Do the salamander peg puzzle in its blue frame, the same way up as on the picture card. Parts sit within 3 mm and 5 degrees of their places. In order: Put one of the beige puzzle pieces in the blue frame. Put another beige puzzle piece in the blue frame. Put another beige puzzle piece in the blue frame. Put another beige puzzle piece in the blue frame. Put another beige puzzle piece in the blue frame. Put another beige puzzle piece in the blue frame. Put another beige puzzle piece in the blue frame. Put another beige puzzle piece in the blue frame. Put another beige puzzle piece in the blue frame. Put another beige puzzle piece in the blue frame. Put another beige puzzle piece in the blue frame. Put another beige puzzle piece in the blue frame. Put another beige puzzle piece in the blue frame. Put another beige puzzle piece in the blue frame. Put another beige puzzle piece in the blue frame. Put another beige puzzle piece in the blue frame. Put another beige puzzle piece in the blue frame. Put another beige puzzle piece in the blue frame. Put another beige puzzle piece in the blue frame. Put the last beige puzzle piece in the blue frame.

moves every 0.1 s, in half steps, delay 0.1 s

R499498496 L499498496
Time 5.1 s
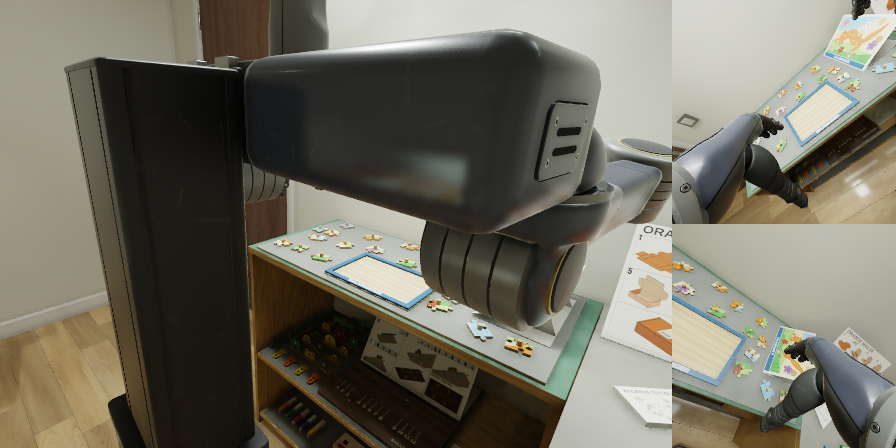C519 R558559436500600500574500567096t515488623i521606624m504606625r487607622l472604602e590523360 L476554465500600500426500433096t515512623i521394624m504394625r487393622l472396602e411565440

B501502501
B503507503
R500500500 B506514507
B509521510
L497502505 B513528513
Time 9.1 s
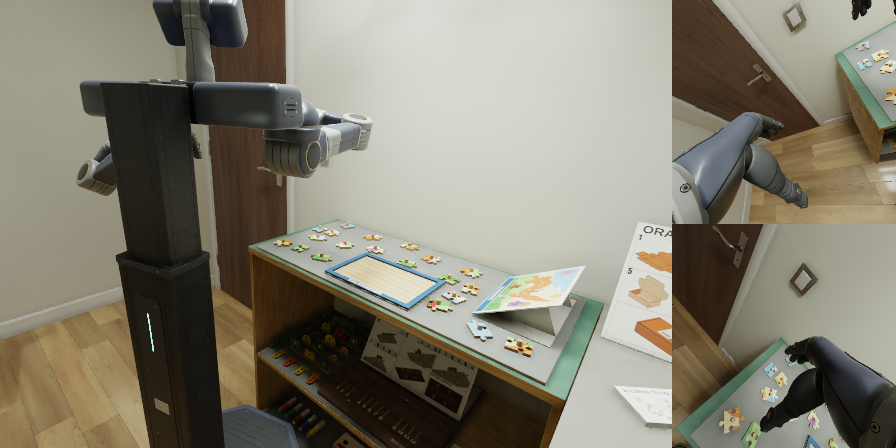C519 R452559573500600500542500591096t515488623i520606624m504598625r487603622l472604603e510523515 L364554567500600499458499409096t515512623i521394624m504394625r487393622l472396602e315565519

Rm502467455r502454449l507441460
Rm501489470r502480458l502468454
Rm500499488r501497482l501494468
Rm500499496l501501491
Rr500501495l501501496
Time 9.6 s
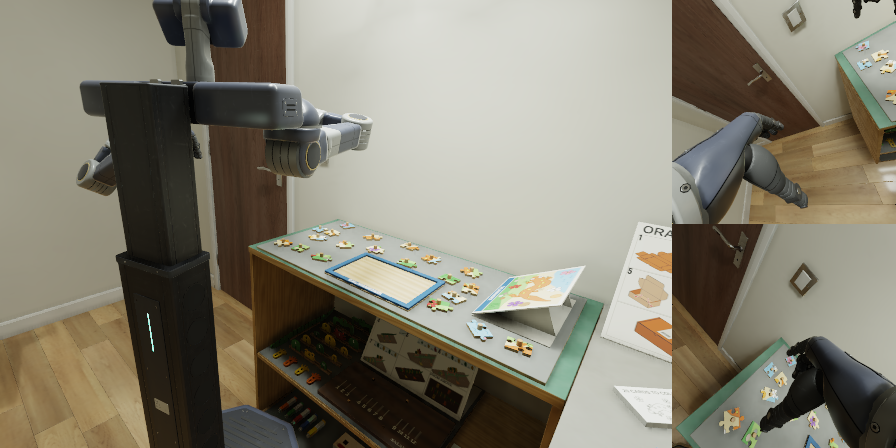C519 R452559573500600500542500591072t515488623i515605624m506544576r490539570l478539562e510523515 L364554567500600499458499409096t515512623i521394624m504394625r487393622l472396602e315565519

Rr500501496
Rr500500498l500500498
Rr500500499l500500499
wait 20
R508508500t500504501i500491502 L501508502500504500500
R520522503t500512502i500483502 L501520513500508500500e498510483
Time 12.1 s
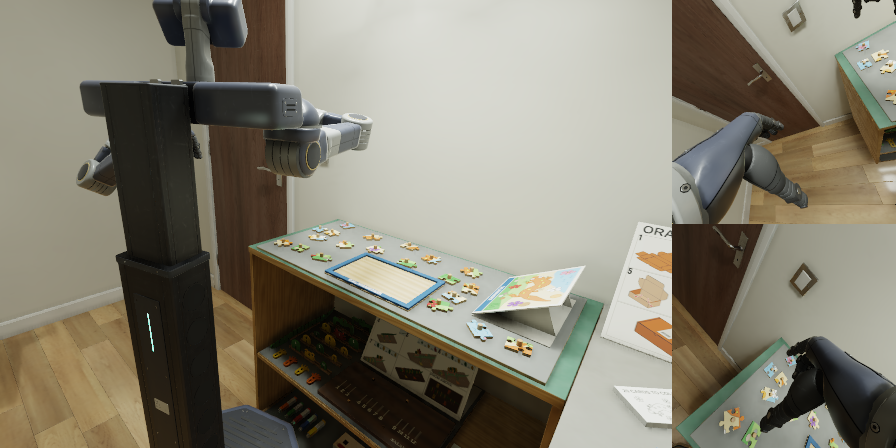C519 R451559573500600500542500591071t515488623i515605624m506543574r490540566l479539560e510523515 L364554567500600499458499409096t515512623i521394624m504394625r487393622l472396602e315565519

R539544510t500511501i500484501 L503540528502516499500e495512464
R556562516502498499500t500513500i500488500 L504560542504526499500e503526464
R567578519t500510500i500490500 L503574552504532499500
R573584523502498500500t500512500i500488500 L504582559504534499500
R575586523502498500500t500513500i500488500e538544466 L506582557505534497500
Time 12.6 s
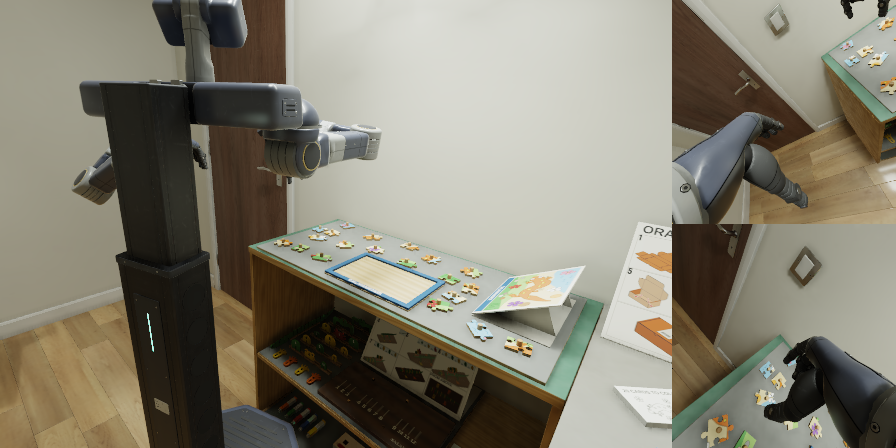C519 R463573577501600500541499591045t515504624i515585626m506543574r490540566l479539560e518531510 L365567576501600501441501419096t515512623i521394624m504394625r487393622l472396602e316571513

R573584523502498499500t500511500i500488500e536538464 L505574551503530497500
R573582521504498499500t500510500i500489500e529540466 L504552534502522499500
R573584521t500509500i500494500e523544469 L502528517504512501500
R573584521502498500500t500509500i500495500e515544473 L501510504502506500500
R567582519t500503499i500494499e510542476
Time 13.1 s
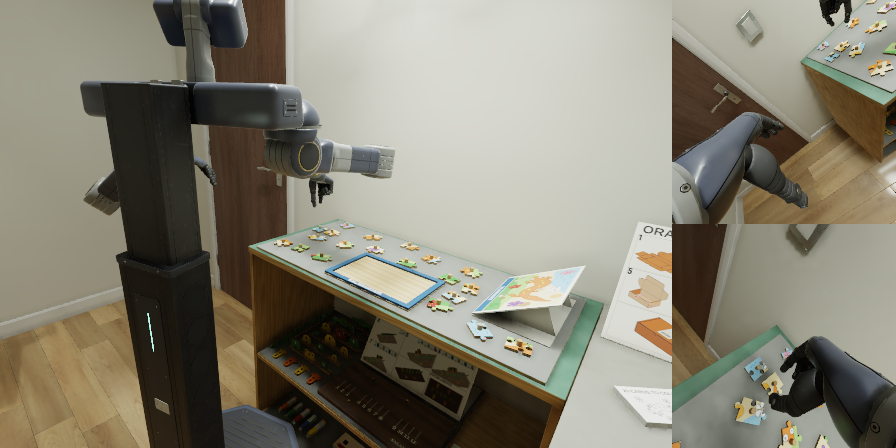C519 R483597584501600502540498592021t515520625i515568626m506543574r490540566l479539560e527543501 L366584589503600502424503435096t515512623i521394624m504394625r487393622l472396602e321578513

R554576516504498499500t501516496i502480494m500500498r500500498l500500498e504536483
R536566511t500502500i500498500m500501500r499500500l500499500 L500498498
R519548505t501514497i502490497m500500498r500500499l500500499
R506530500t499496502i498511503m500500501r500500501l500500501
R500516498
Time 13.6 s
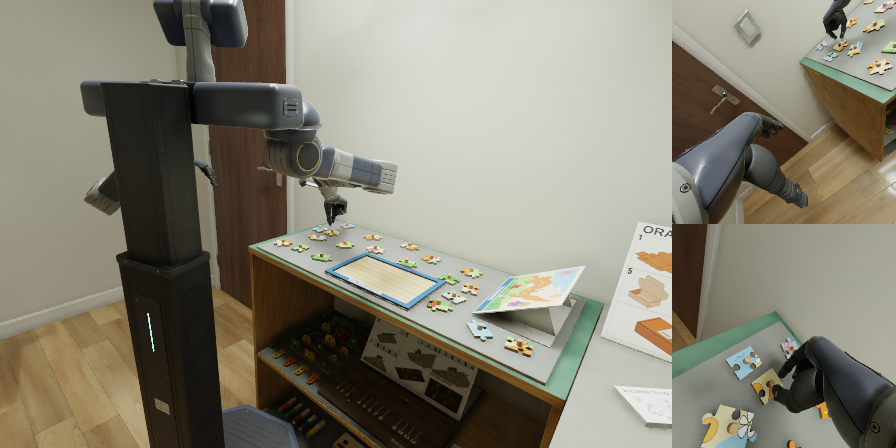C519 R496617588501600503538497592005t516531623i516558624m506544574r490540565l478539559e528552496 L366585589503600502423503436096t515512623i521394624m504394625r487393622l472396602e322578514

R500508498i498510502
hold
R501500496
hold
hold
hold
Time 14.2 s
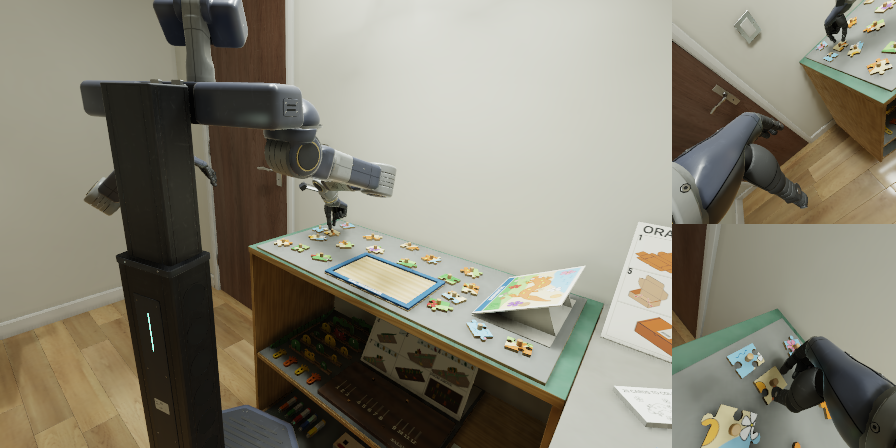C519 R496620588502600503538496592011t515528625i515565625m506543574r490540566l478539559e527554496 L366585589503600502423503436096t515512623i521394624m504394625r487393622l472396602e322578514

hold
L501496496
R501496496
hold
R501498496 L501498496
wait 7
R500512498
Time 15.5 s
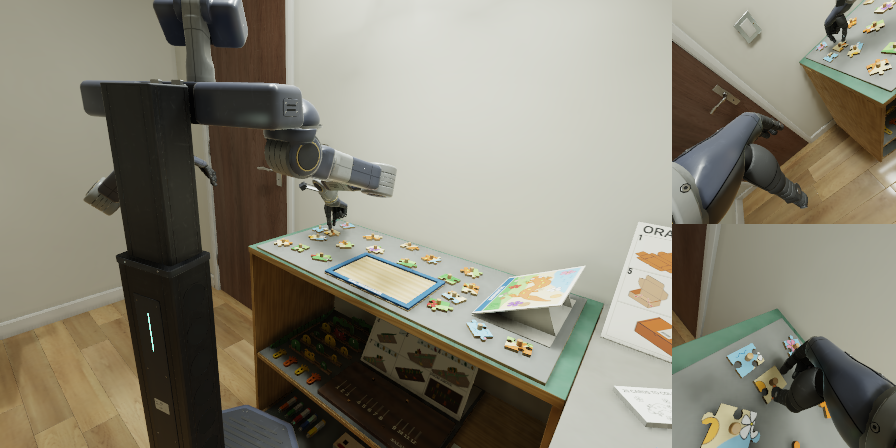C519 R496619588501600503538496592011t515528625i515565625m506543574r490540566l478539559e528554496 L366584589503600502423503436096t515512623i521394624m504394625r487393622l472396602e321578514

R502522500t500506500i500496500
R502522500t500507500
R502514499i500495500
Rt500506500i500495500
R500500498t500505500i500495500
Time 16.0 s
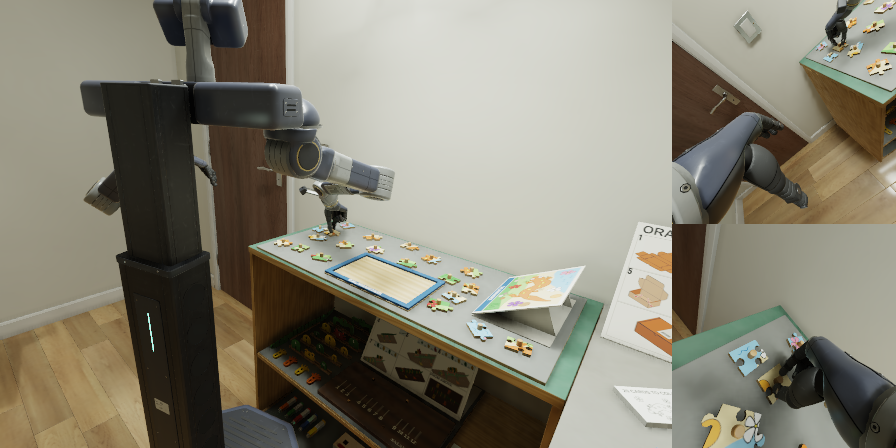C519 R496624589501600503538496592004t515534625i515562625m506543574r490540566l478539559e526556496 L366584589503600502423503436096t515512623i521394624m504394625r487393622l472396602e321578514

Rt500505500i501495500
Rt501504498i501496498
R501500496t501511496i502489496m500500497r500500498l501500498
Rt502517493i503484493r500500497
R500498498m500500497l501501497
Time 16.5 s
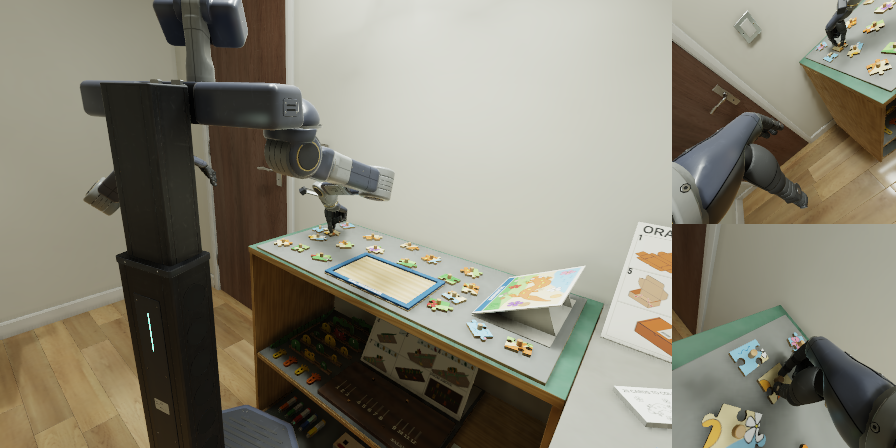C519 R496624589502600503538496592000t515536625i516559625m506543574r490540566l478539559e526557496 L366584589503600502423503436096t515512623i521394624m504394625r487393622l472396602e321578514

R500488498t502517494i503484494m500500497r500500497
R501476496i502484494m500500497r500500497l501500498e505482503
R507458489500504500500m500500497l500500498
R513446481500508500500m500500497r500500497l500500498
R527454457500516500500
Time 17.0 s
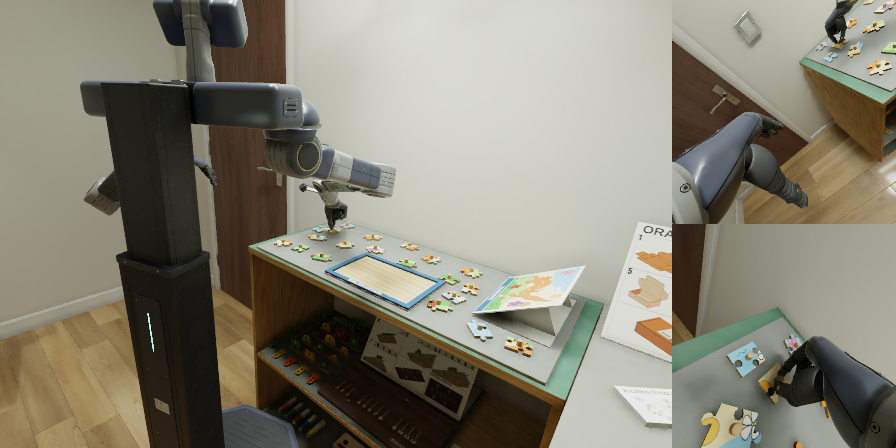C519 R496621588502600503539496592000t515537624i517558625m506544569r490540562l479540556e528553496 L366584589503600502423503436096t515512623i521394624m504394625r487393622l472396602e321578514

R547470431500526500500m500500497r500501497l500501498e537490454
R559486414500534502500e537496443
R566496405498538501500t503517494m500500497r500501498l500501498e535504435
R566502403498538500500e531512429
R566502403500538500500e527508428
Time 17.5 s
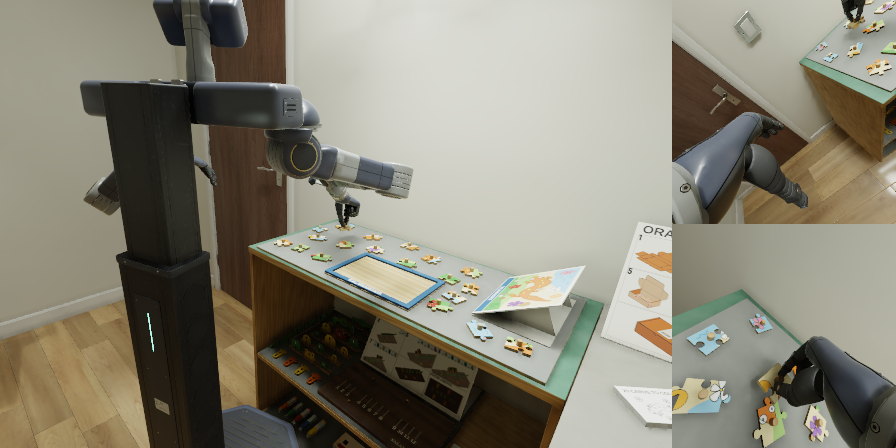C519 R509612570502600503562496579000t515537624i516558625m506544565r490541558l478541553e537552482 L366584589503600502423503436096t515512623i521394624m504394625r487393622l472396602e321578514

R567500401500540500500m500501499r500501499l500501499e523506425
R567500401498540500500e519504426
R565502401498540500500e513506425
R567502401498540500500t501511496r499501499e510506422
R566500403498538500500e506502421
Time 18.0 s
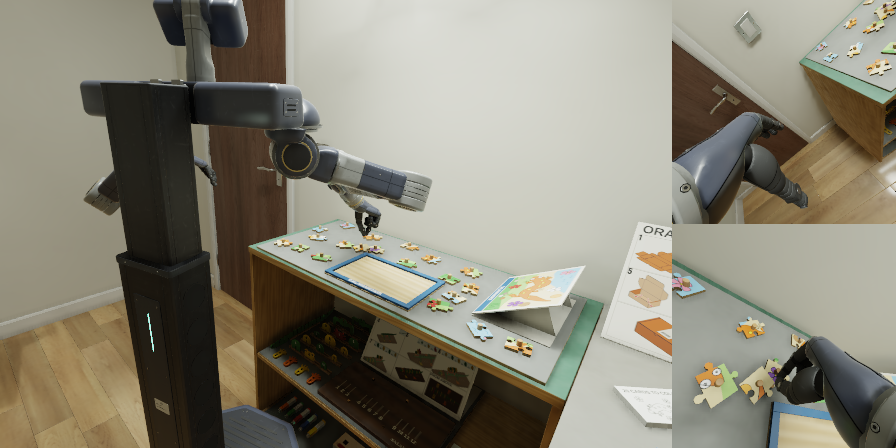C519 R527612543503600503586496551000t516543623i517553623m506545563r490542557l478542551e543554461 L366584589503600502423503436096t515512623i521394624m504394625r487393622l472396602e322578514

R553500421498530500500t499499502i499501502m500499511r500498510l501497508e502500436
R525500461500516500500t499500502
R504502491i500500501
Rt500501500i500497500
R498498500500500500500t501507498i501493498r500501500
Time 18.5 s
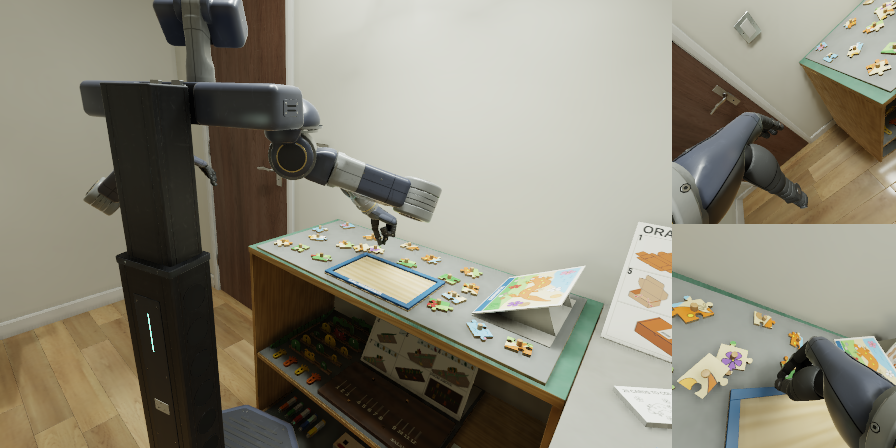C519 R538612528503600502595496531000t515541625i516555626m506543573r490540566l479539559e544554447 L366584588503600502423503436096t515512623i521394624m504394625r487393622l472396602e321578514

R496498507500498500500t501504498i501496498
R493498521500492500500t501496499i500504499
R483500551500484500500t500488500i499511500
R474500584500476500500t500486500i498512500e499496570
R467500605500468500500e495490583
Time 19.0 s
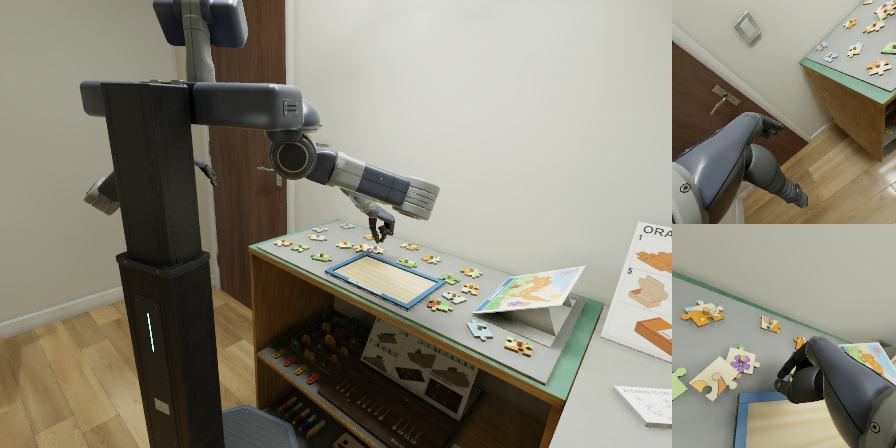C519 R536612534503600502593496537000t515539624i516557625m506544574r490541566l479539559e544554452 L366584588503600502423503436096t515512623i521394624m504394625r487393622l472396602e321578514

R464498615500466500500e488490588
R462498614500466500500e481492588
R462498614502464500500e476492585
R464498617502464499500e471490581
R464498617502466499500e462490583
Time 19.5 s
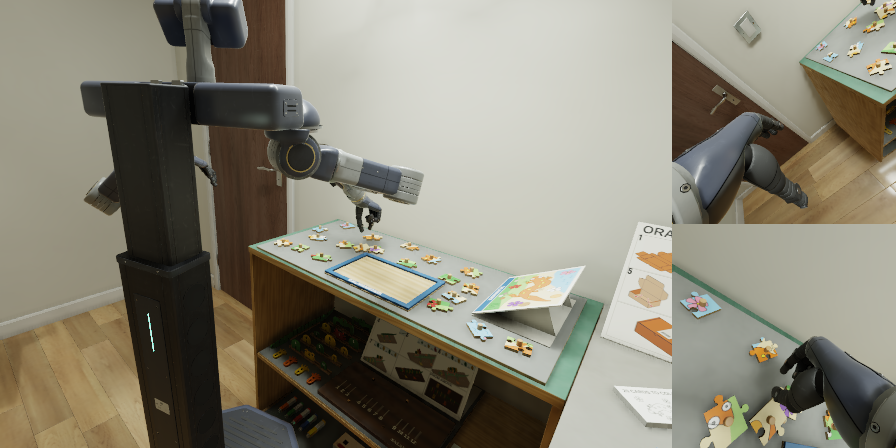C519 R526613565502600501577497564012t515528624i515566625m506544574r490541566l479539559e540552476 L366584589503600502423503436096t515512623i521394624m504394625r487393622l472396602e321578514

R464498617502466500500e456490582
R464498615502464500500
R466498609502466500500
R470498602502470500500
R477506581502476499500
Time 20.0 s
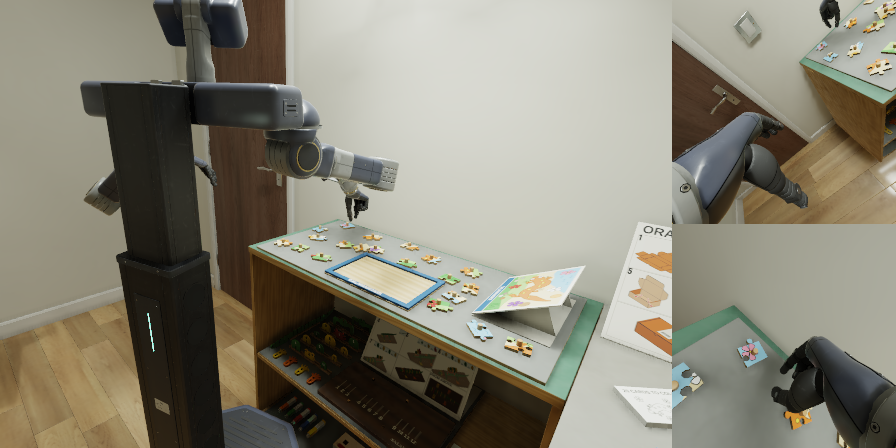C519 R516613597501600502552498586012t515528624i515566625m506544574r490541566l479539559e527550499 L366584589503600502423503436096t515512623i521394624m504394625r487393622l472396602e321578514

R483518558502482499500
R492526533504488501500
R499528510
R502522499502500499500
R501514496
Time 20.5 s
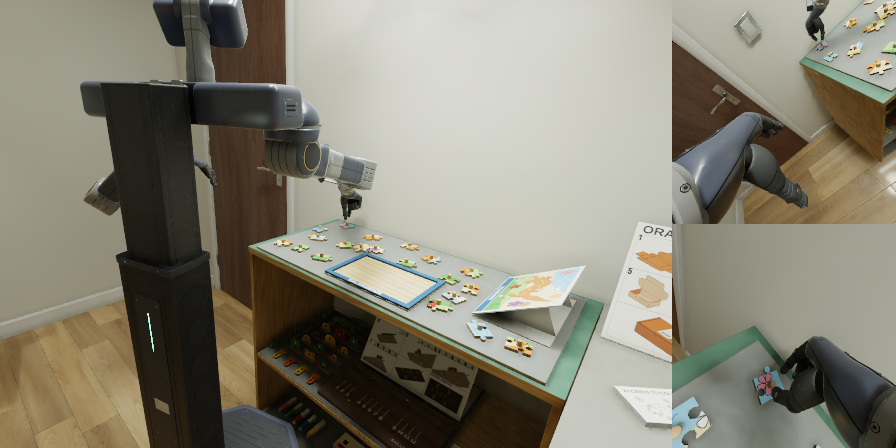C519 R512618612501600503538497592012t515528624i515566625m506544574r490541566l479539559e514552509 L366584589503600502423503436096t515512623i521394624m504394625r487393622l472396602e321578514

hold
hold
hold
hold
R503510497
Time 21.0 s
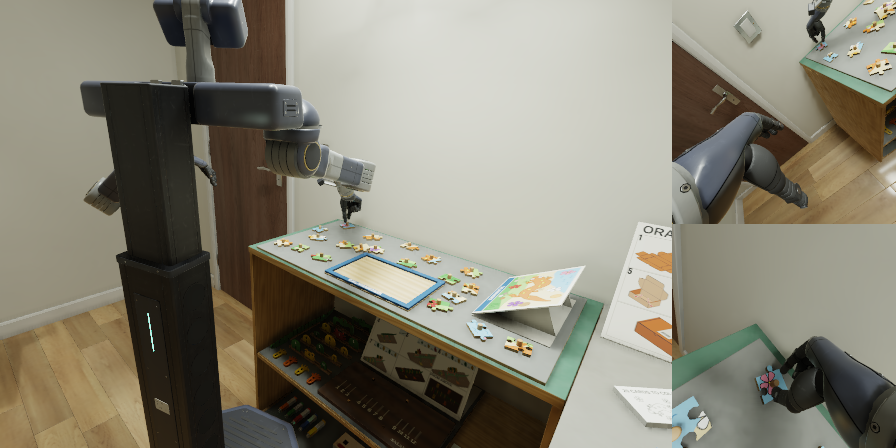C519 R512620612502600503539496592012t515528624i515566625m506544574r490541566l479539559e514553509 L366584589503600502423503436096t515512623i521394624m504394625r487393622l472396602e321578514

R503522497t500504500i500497500
R501520496t500505500i500496500e490504506
R501514496t500505500
Rt500504500i501496500
Rt500504500i501496500
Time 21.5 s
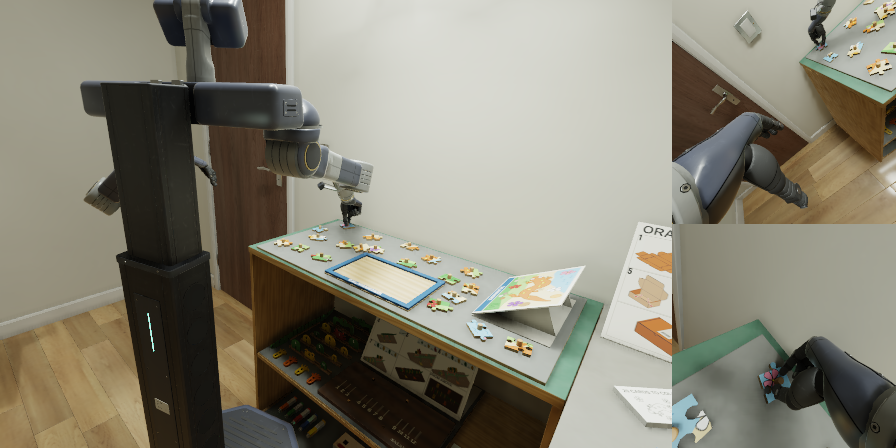C519 R512624612502600503539496592005t515533624i515562625m506544574r490541566l479539559e512554510 L366584589503600502423503436096t515512623i521394624m504394625r487393622l472396602e321578514

Rt500504500
Rt500504500i500496500
Rt500502499i500498499
Rt501508497i501492497m500500498r500500499l500500499
Rt501514495i502486495m500500497r500500497l500500497
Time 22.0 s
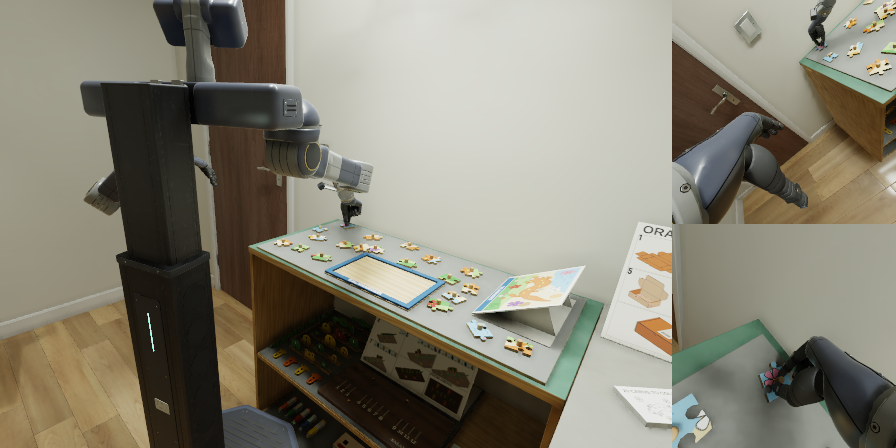C519 R512624612502600503539496592001t515535624i516559625m506544574r490541566l479539559e512555510 L366584589503600502423503436096t515512623i521394624m504394625r487393622l472396602e321578514

R501488496t501516494i502485494l501500497
R501476496m500500497r500500497
R502456492500496500500t502516494m500500497r500500497l501501498
R503444482500490500500m500500497l500500498
R508454461500476500500i503485495m500500497r500500497l500500498
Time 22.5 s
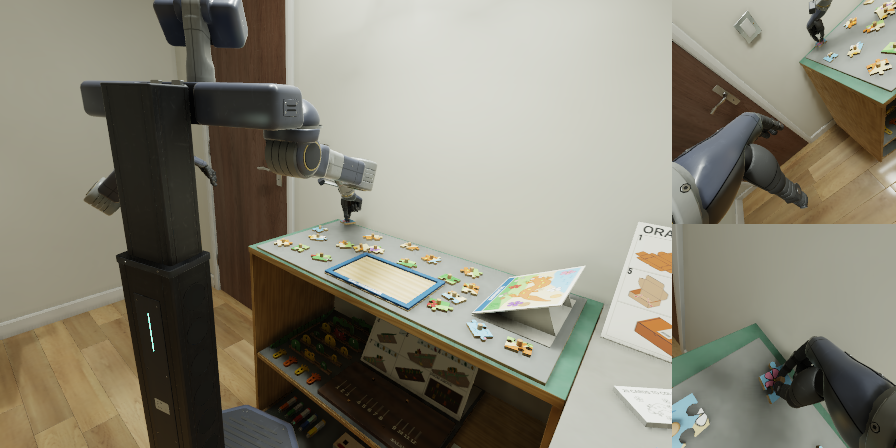C519 R512617611502600503537496593000t515537624i516558625m507544569r490541561l479540555e515553509 L366584589503600502423503436096t515512623i521394624m504394625r487393622l472396602e321578514

R510474438500464500500m500500497r500500497l500500498e567496441
R513488427500456502500
R516496423500454502500i502485494m500500497r500501497l500501498
R513498425500454502500
R510498428500456502500
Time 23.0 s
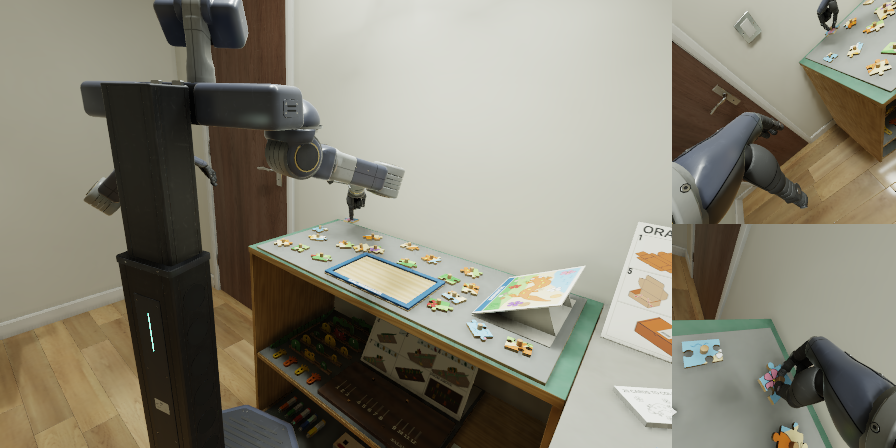C519 R515612596501600504506496600000t514537623i517558625m507544566r490541558l479540553e531553492 L366584588503600502423503436096t515512623i521394624m504394625r487393622l472396602e321578514

R512500431500458500500t503515495m500501498r499501499l500501499
R512500431500458500500
R512500431500456502500e515514450
R512500431500456502500
R513500427500454502500
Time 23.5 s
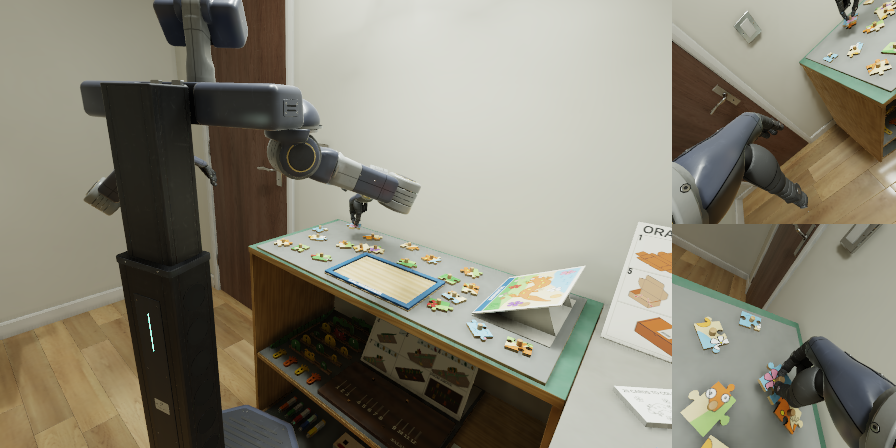C519 R519612576499600504461496592000t514537624i517558625m507545563r490542556l478541551e538558475 L366584589503600502423503436096t515512623i521394624m504394625r487393622l472396602e321578514

R514500421500452502500t504515494r500501499
R513502417498448501500
R514502413498444500500e506502469
R516500407500440500500e508496469
R517500401500438502500e506496470
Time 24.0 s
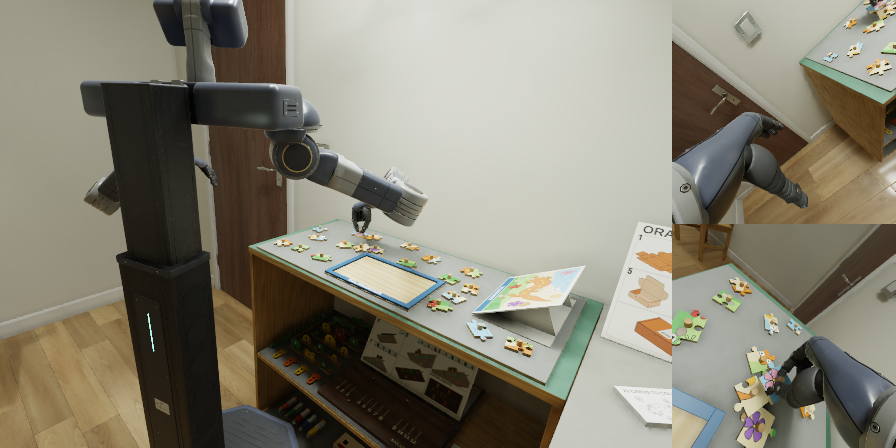C519 R522612556498600503426496568000t515537623i517558625m507545563r490543556l478541551e540561462 L366584589503600502423503436096t515512623i521394624m504394625r487393622l472396602e321578514

R518500397498436501500e505494472
R518500397498436501500e506490477
R516504407498442501500e505490481
R513510425498452501500e503494486
R508518454498470500500e501500496
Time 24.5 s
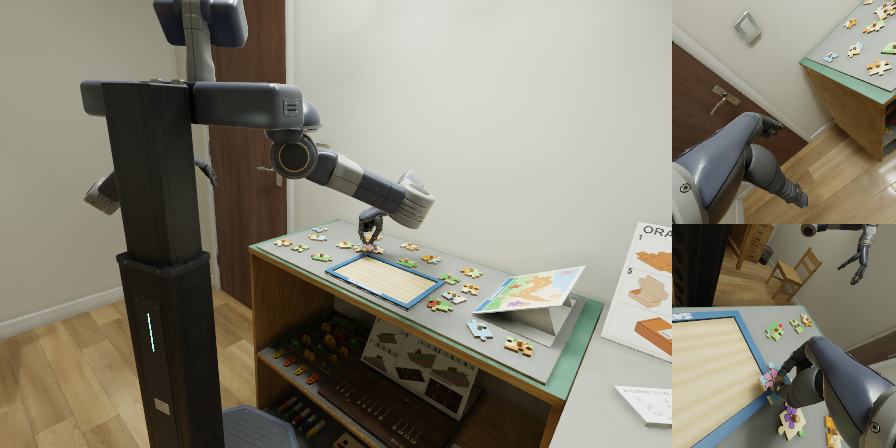C519 R527613527496600502401496512000t515537623i517558625m507545563r490543556l478541551e542560454 L366584588503600502423503436096t515512623i521394624m504394625r487393622l472396602e322578514

R504520478498488500500t504515495
R500516492498496500500
hold
R499504498
hold
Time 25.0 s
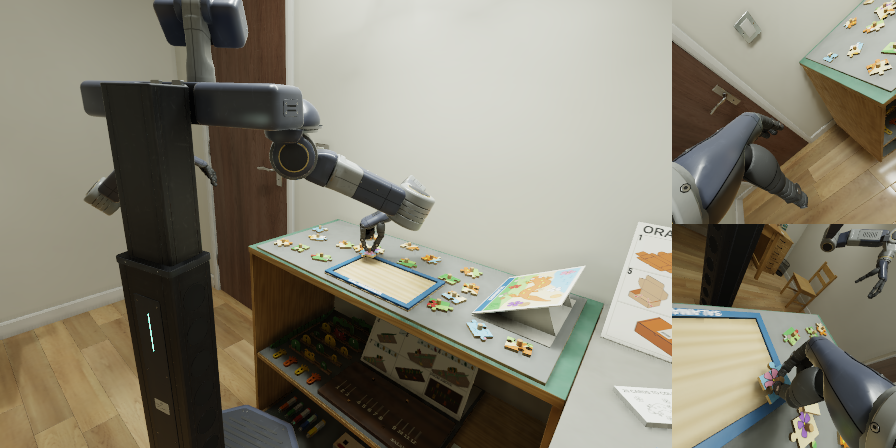C519 R528617523496600500400496502000t516537624i517557625m507545563r490543556l478541551e542560452 L366584589503600502423503436096t515512623i521394624m504394625r487393622l472396602e321578514

hold
hold
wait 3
R502506500501512504500
R504512499504522507500
R502514499505516505500
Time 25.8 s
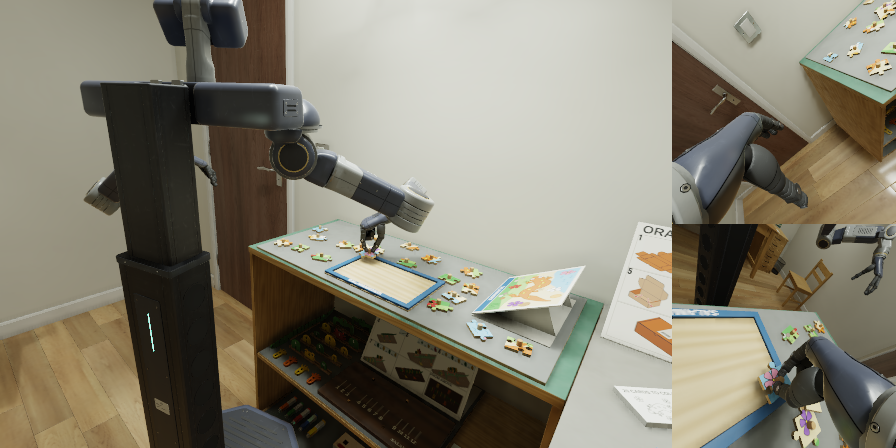C519 R528618523494600501401494508000t516537624i517557625m507545563r490543556l478541551e541561452 L366584589503600502423503436096t515512623i521394624m504394625r487393622l472396602e321578514

R500512498
R498510500
R498506500
R499506498
R500508498
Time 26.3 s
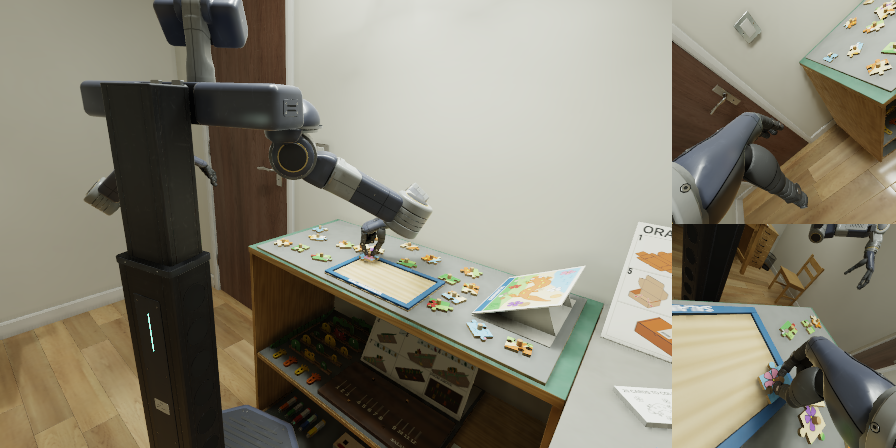C519 R528621524493600503401492513000t516537624i517557625m507545563r490543556l478541551e540564450 L366584589503600502423503436096t515512623i521394624m504394625r487393622l472396602e321578514

R500508498
R498508500
R498506500
hold
hold
R500500498t502508498i500493498
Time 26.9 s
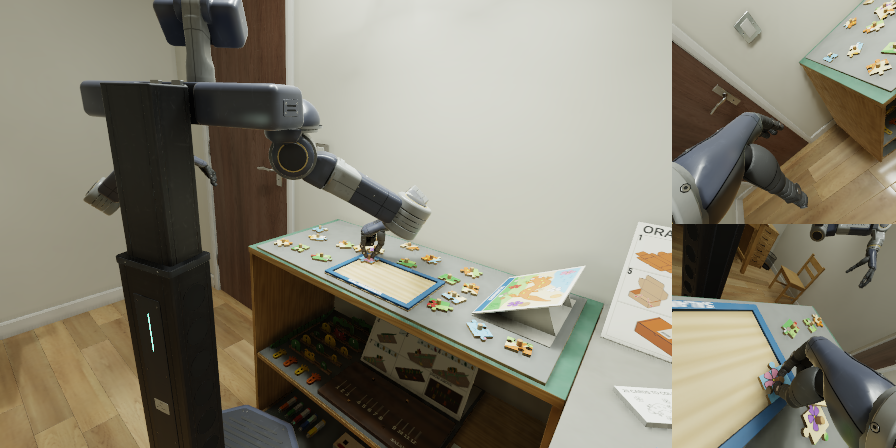C519 R528623524493600503401492512000t516537624i517557625m507545563r490543556l478541551e539565450 L366584588503600502423503436096t515512623i521394624m504394625r487393622l472396602e321578514

R500498498t500501500i500500501
R500496498t500498500i500501500
R499494498t500497500i500502500
R499488498t500496500i500503499
R500478498t500494500i499506500m500500502r500499502l500499502e506486500
R504464491500502500500i499505500m500501504r500497503l501497503e511478490
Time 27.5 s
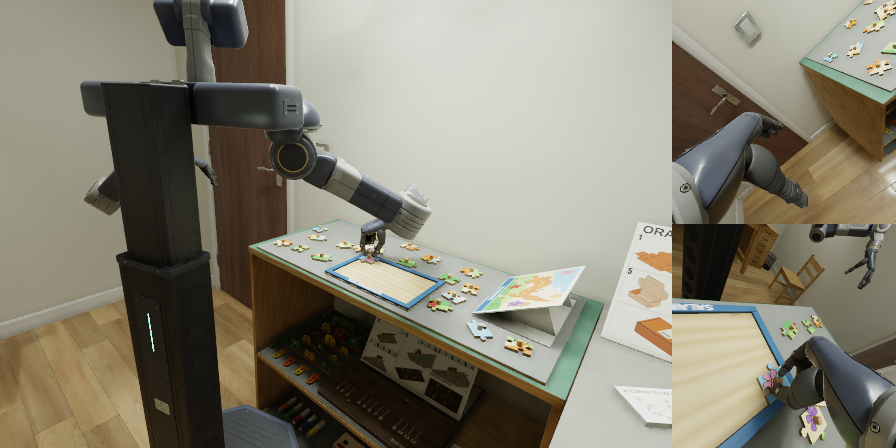C519 R528621524493600503401492513005t516533624i517561625m507545563r490543556l478541551e540565450 L366584589503600502423503436096t515512623i521394624m504394625r487393622l472396602e321578514

R512454476500504500500m500499504r500498506l500498505
R529462450500510500500t499498500i499501500m500498507r500499504l500499503
R546478425500514500500m500498506l500500502
R555490407498516500500m499501504r500500502l501500502e487494420
R559498398498518500500m499500502r500500502e484492419
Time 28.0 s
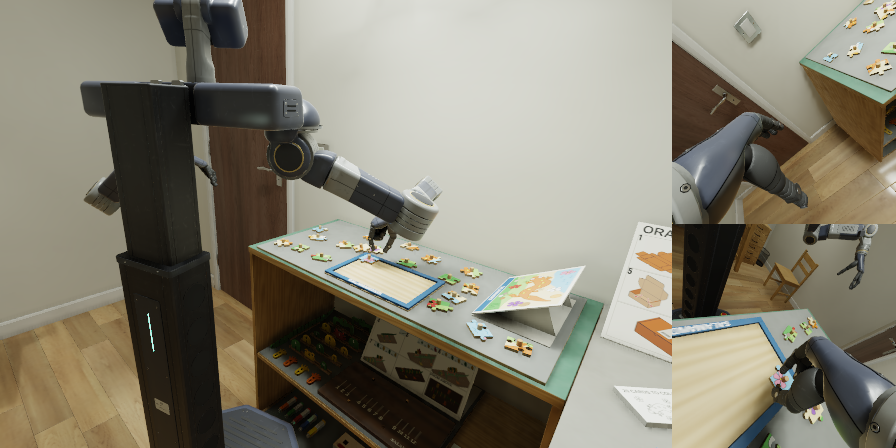C519 R536612511493600503403493521011t515528624i515565625m507543571r490540561l478539556e540561439 L366584589503600502423503436096t515512623i521394624m504394625r487393622l472396602e321578514

R562500396499520498500m500500502r500500502e479492422
R564500397499518498500m500500502r500500502l500500502e476492432
R564500397498518500500m500500502r500500502e476490440
R561500398498520500500r500500502l500500502e480488449
R561498398498520500500e480486456
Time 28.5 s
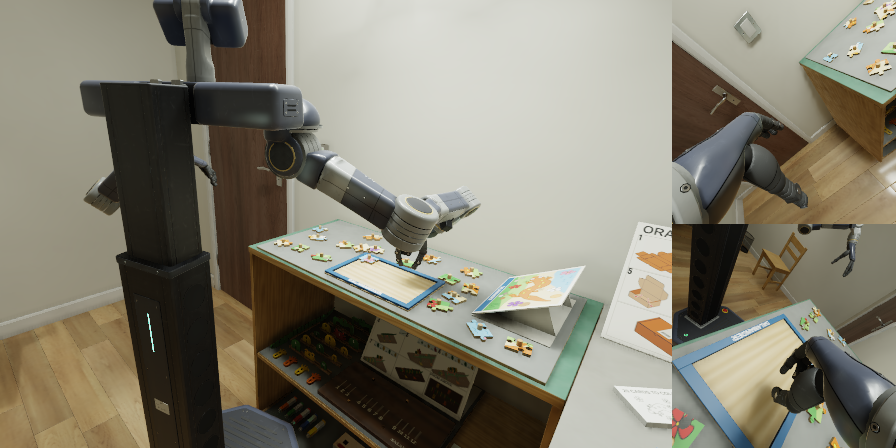C519 R554612482495600504408494539012t515528624i515565625m506544574r490540565l478539559e534559418 L366584588503600502423503436096t515512623i521394624m504394625r487393622l472396602e321578514

R562498396498518500500r500500501e484484465
R562500396499518498500e490482473
R561500398499518498500e495482480
R561498398498518500500e502482492
R559498399496520499500e508480500
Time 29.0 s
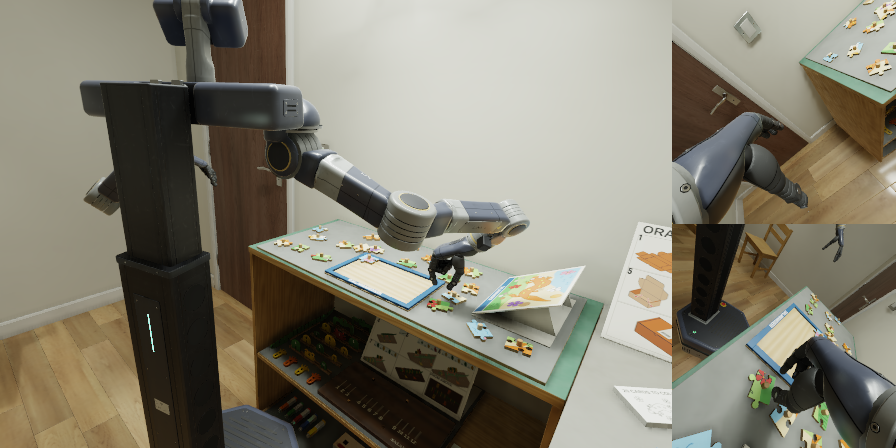C519 R569612457496600504416495553011t515528624i515565625m506543574r490540566l478539560e530555409 L366584588503600502423503436096t515512623i521394624m504394625r487393622l472396602e321578514

R558500403496518499500e514476512
R554502411499516498500e525478525
R540512432499512498500e526488534
R526522455498508500500e524494541
R514528479
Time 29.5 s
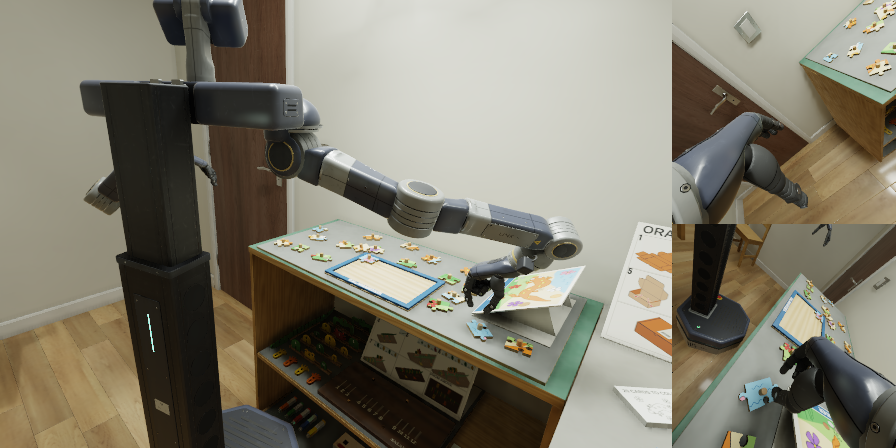C519 R585614431497600503426495567011t515528624i515565625m506543574r490540566l478539560e535550413 L366584588503600502423503436096t515512623i521394624m504394625r487393622l472396602e322578514

R504526493
R500518498
R498510500
hold
hold
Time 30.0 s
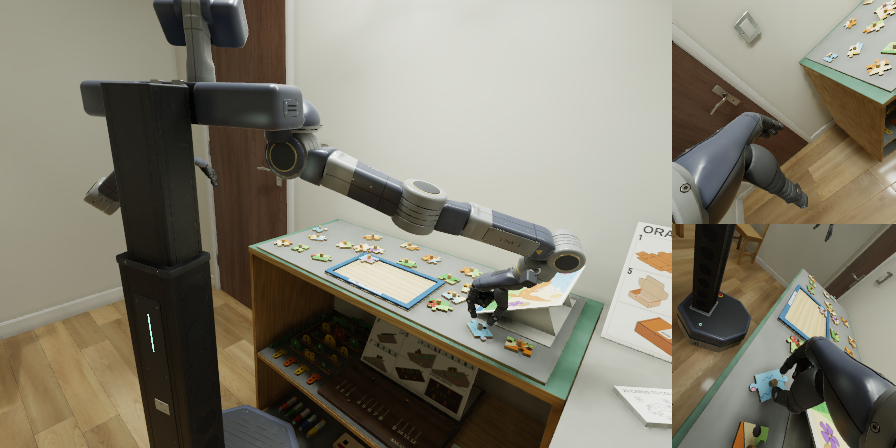C519 R586620430497600503426496568011t515528624i515565625m506543574r490540566l478539560e538551420 L366584588503600502423503436096t515512623i521394624m504394625r487393622l472396602e321578514

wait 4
R498498500
hold
hold
R498510500
R499522498t500504500i500496500
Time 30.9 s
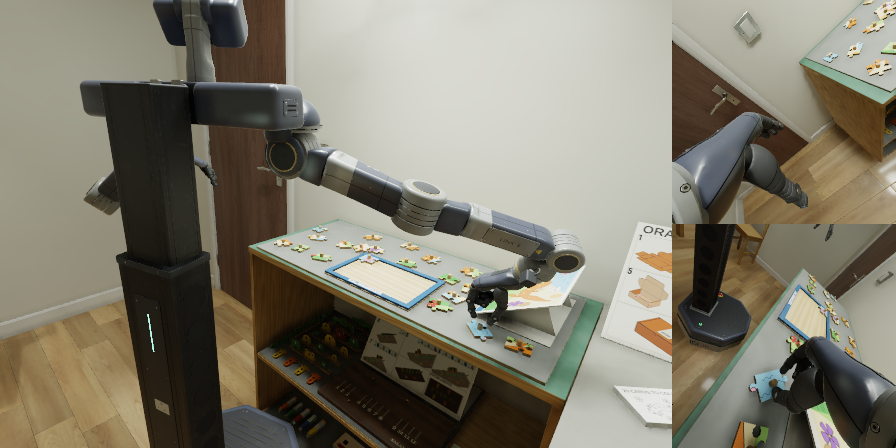C519 R586620430497600503426496568011t515528624i515565625m506543574r490540566l478539560e538551420 L366584588503600502423503436096t515512623i521394624m504394625r487393622l472396602e321578514

R499522498i500495500
R498514500t500504500i500495500
R496506499t500504500i500495500
R497502497t500504500i501495500
Ri501495500
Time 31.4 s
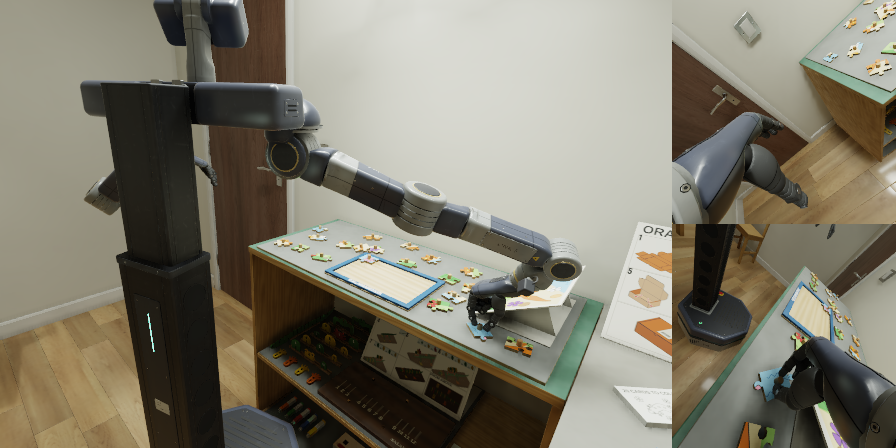C519 R586624429497600503426496568003t515533624i516559626m506544574r490540566l478539560e539553424 L366584588503600502423503436096t515512623i521394624m504394625r487393622l472396602e321578514

Ri500497500
Rt501505498i501493497m500500499r500500499l500500499
Rt501512496i502487495m500500497r500500497l501500497
R498496500t502517494i503483493
R498488500i503485494m500500497r500500497
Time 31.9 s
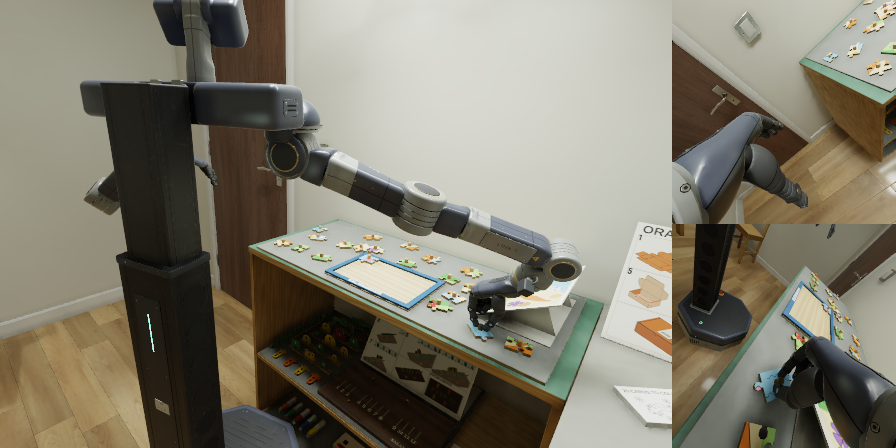C519 R586624429497600503426496567001t515534624i516556625m506544573r490540565l478539559e539553424 L366584588503600502423503436096t515512623i521394624m504394625r487393622l472396602e321578514

R498476500i503485494m500500497r500500497l501501497
R495456503500504500500m500500497
R492444508500508500500m500500497r500500497
R487454519500518500500m500500497r500500497l500500498
R479474534500528500500e458506440
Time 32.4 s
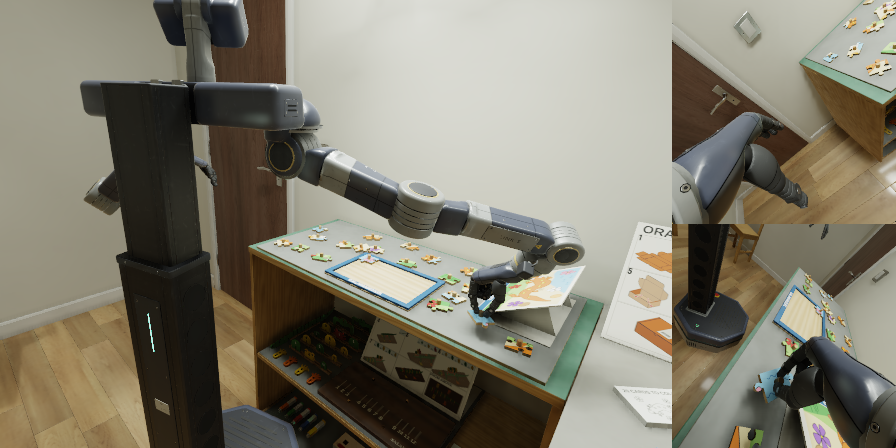C519 R585614431497600502430497571000t515535624i517556625m506544568r490540560l479540554e536551415 L366584588503600502423503436096t515512623i521394624m504394625r487393622l472396602e321578514

R475490539500532500500m500500497r500501497l500500498
R476496537502532500500
R476498537502530500500m500500497l500501499
R475500539502528500500e458556485
R478500538502526499500m500501498r499501499l500501499e456600518
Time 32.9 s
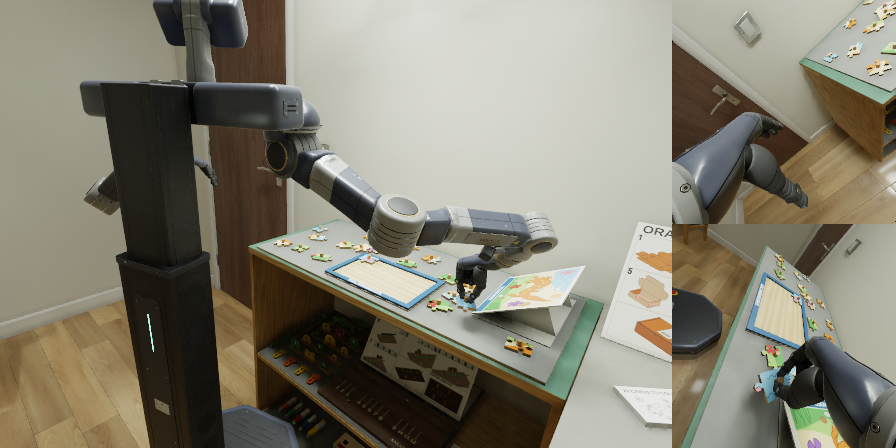C519 R579612442498600502453497588000t515535624i517556625m506544564r490541557l479540552e524555402 L366584588503600502423503436096t515512623i521394624m504394625r487393622l472396602e321578514

R480500530500526498500e458606537
R480500528500528500500e464582536
R478498536500530500500t503516495r500502499l500501499e462572536
R469500550500542500500e450582549
R461500564500552500500e437588562
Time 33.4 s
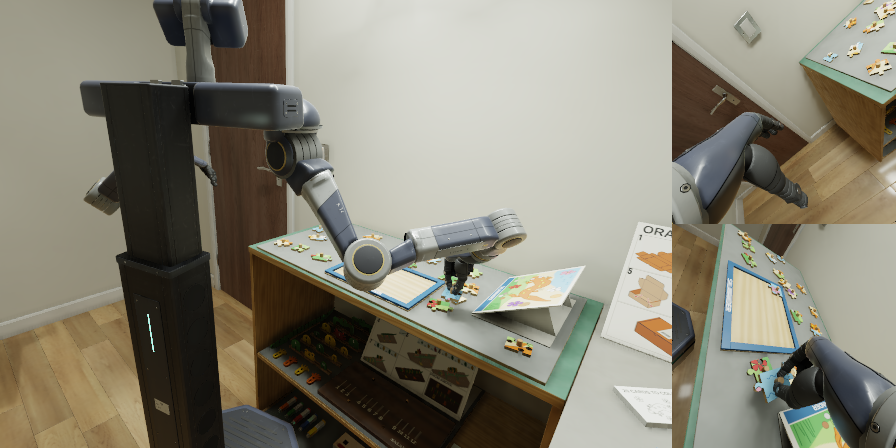C519 R573612452500600503479497598000t515535624i517556625m506545563r490543556l478542551e513579409 L366584588503600502423503436096t515512623i521394624m504394625r487393622l472396602e321578514

R457498572500556500500e433582578
R458498576500558500500e431574592
R458498574500560500500e428562597
R459498572500560500500e426548595
R457500572500558500500e425534584
